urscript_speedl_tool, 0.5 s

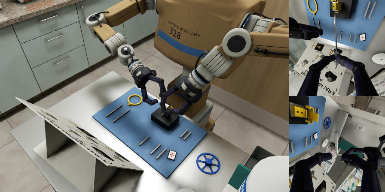R 56 572 580, 56 35 -76, 47 -88 -6, 22, tips 0 -20 130, 0 19 131. L 74 548 507, -53 85 1, 71 45 -54, 0, tips 0 5 145, 0 -9 146. Base. Camera 768, 0 69 73, 100 0 0

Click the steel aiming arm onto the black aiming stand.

speedl(in_tool([-0.001, -0.003, -0.015, 0.02, -0.01, 0.02]), a=5) # right
rq_move(210) # right
set_thumb([0.000, 0.000, 0.000]) # right
set_index([0.000, 0.000, 0.000]) # right
speedl(in_tool([0.001, 0.000, 0.001, -0.01, 0.00, 0.05]), a=5) # left
rq_move(254) # left
set_thumb([0.000, 0.000, 0.000]) # left
set_index([0.000, 0.000, 0.000]) # left
set_base([0.000, 0.000, 0.000])
